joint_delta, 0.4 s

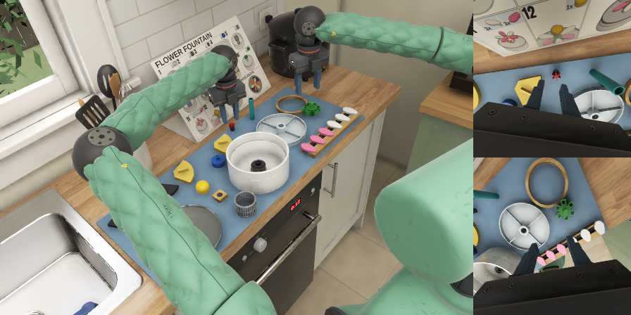R joints 101 46 -85 98 -81 101 -127, 801 -243 157, -1 0 -100, -1 -100 0, 56. L joints 106 20 -105 78 107 -85 56, 893 -7 75, -1 0 -100, 0 -100 0, 31. Torso joints 553. Camera -57 337 799, 70 -26 -67, -42 -90 -10

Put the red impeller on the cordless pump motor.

L493490499484493504500500
